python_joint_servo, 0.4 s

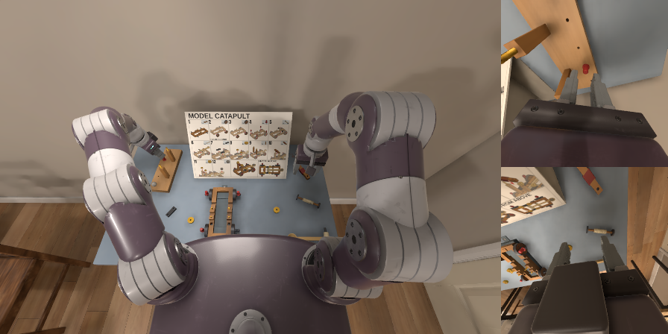R joints 2 4 49 92 0 36 4, 403 -200 172, -1 0 -100, -11 -99 0, 60. L joints 29 60 12 63 17 42 -76, 548 412 79, 16 -14 -98, 57 82 -2, 27. Torso joints 748. Base. Head 0 57. Camera 14 2 810, 54 0 -84, 0 -100 0
right.servo_j([0.038, 0.073, 0.848, 1.605, 0.008, 0.627, 0.063])
right.gripper.move(0.060)
left.servo_j([0.511, 1.048, 0.209, 1.098, 0.298, 0.733, -1.332])
left.gripper.move(0.027)
torso.move(0.748)
base.move(0.000, 0.000, 0.000)
head.move(0.000, 1.001)

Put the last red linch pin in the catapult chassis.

right.servo_j([0.038, 0.075, 0.848, 1.604, 0.007, 0.628, 0.064])
left.servo_j([0.509, 1.063, 0.220, 1.092, 0.305, 0.700, -1.345])
